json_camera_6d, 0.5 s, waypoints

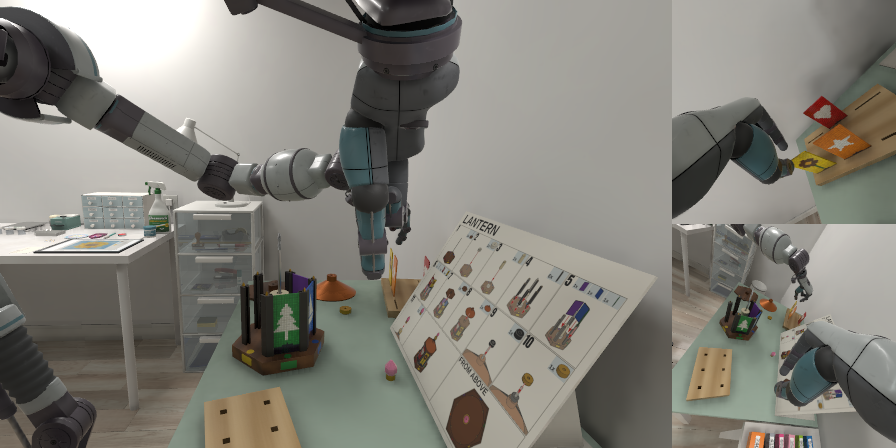R 37 26 339, -1 98 18, 19 -18 97, 3, tips 22 41 153, 24 75 155, 9 54 93. L 157 43 1018, 9 84 53, -99 13 -5, 8, tips 21 -38 153, 23 -78 155, 8 -54 93. Base. Camera 371, 2 -98 -18
{"right": {"position": [0.037, 0.026, 0.339], "rotation": [-0.982, -0.048, 0.183, 0.189, -0.175, 0.966], "gripper": 0.003, "thumb": [0.022, 0.041, 0.153], "index": [0.024, 0.075, 0.155], "middle": [0.009, 0.054, 0.093]}, "left": {"position": [0.157, 0.043, 1.018], "rotation": [0.108, 0.525, -0.844, -0.990, 0.132, -0.045], "gripper": 0.008, "thumb": [0.021, -0.038, 0.153], "index": [0.023, -0.078, 0.155], "middle": [0.008, -0.054, 0.093]}, "base": [0.000, 0.000, 0.000]}

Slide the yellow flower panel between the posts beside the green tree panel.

{"right": {"position": [0.037, 0.026, 0.339], "rotation": [-0.982, -0.048, 0.183, 0.189, -0.175, 0.966], "gripper": 0.004, "thumb": [0.021, 0.040, 0.153], "index": [0.024, 0.076, 0.155], "middle": [0.009, 0.054, 0.093]}, "left": {"position": [0.157, 0.076, 1.025], "rotation": [0.107, 0.527, -0.843, -0.990, 0.132, -0.043], "gripper": 0.008, "thumb": [0.022, -0.038, 0.153], "index": [0.023, -0.078, 0.155], "middle": [0.008, -0.054, 0.093]}, "base": [0.000, 0.000, 0.000]}
